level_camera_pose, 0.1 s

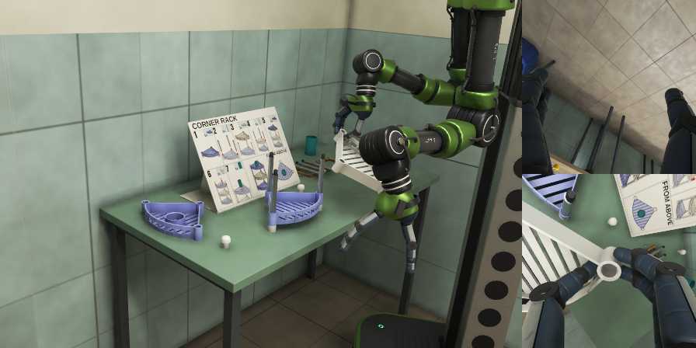R 287 412 1577, -39 89 26, -47 -43 77, 14, tips 0 -17 145, 12 13 146, -12 15 146. L 277 513 948, -27 94 -19, 96 25 -13, 126, tips 0 75 145, 12 -74 147, -12 -74 147. Base. Camera 660, 2 34 94, 100 -5 0
R572603644461589526453457577014t500500500i500500500m500500500 L569628487473594481596525487126t500500500i500500500m500500500 B500500500

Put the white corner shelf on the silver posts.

R569600639471593522476471593000t500525488i500482492m500482493
